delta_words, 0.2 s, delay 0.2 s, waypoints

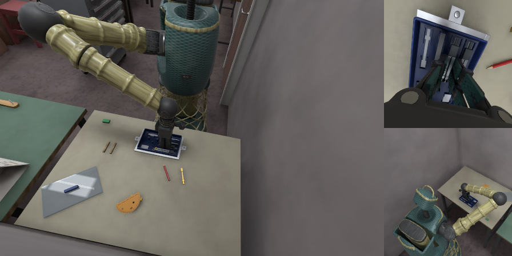R -54 747 452, -4 99 -11, -17 -12 -98, 15. Base. Camera 776, 8 80 60, 99 -10 0

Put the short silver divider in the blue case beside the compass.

R near 1 close 5 B500500500
